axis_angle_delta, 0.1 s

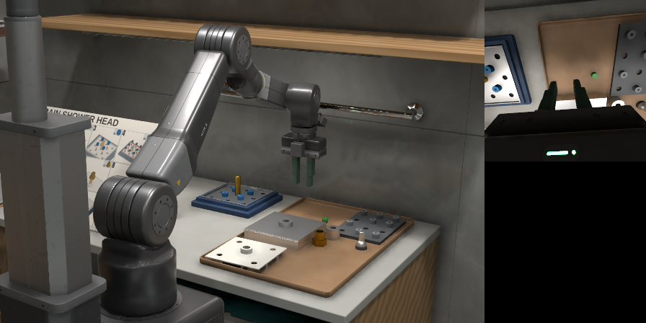R 749 20 104, 4 0 -100, 2 -100 0, 28. Base. Camera -892 -849 677, 81 52 -27, 55 -84 1

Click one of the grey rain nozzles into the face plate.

position: -0.5 -5.2 -0.9; rotation: -0.22 0.82 -0.53 1.0
base: 0.0 0.0 0.0
